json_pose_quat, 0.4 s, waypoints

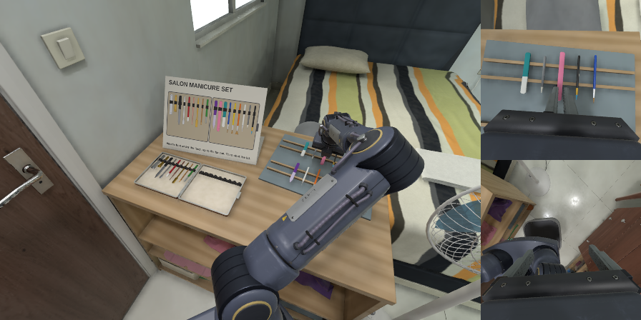R 241 -260 322, 0 0 -100, 0 -100 0, 110. L 560 541 60, 33 28 -90, 65 -76 0, 10. Base. Head 67 44. Camera 4 76 660, 28 66 -70, 92 -39 0
{"right": {"position": [0.241, -0.260, 0.322], "rotation": [0.000, -1.000, 0.000, 0.001], "gripper": 0.110}, "left": {"position": [0.560, 0.541, 0.060], "rotation": [0.075, -0.915, -0.336, -0.208], "gripper": 0.010}, "base": [0.000, 0.000, 0.000], "head": [1.174, 0.773]}

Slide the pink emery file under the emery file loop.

{"left": {"position": [0.560, 0.542, 0.057], "rotation": [0.077, -0.915, -0.336, -0.210]}}
